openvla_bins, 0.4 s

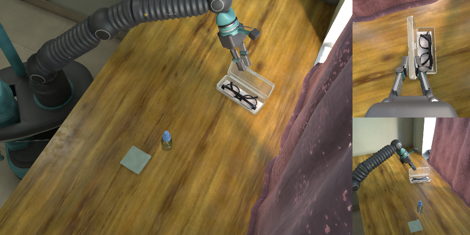R 219 -172 1257, 41 73 55, -65 65 -40, 14. Camera 1098, 1 -49 -87

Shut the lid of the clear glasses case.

124 130 125 144 139 122 26
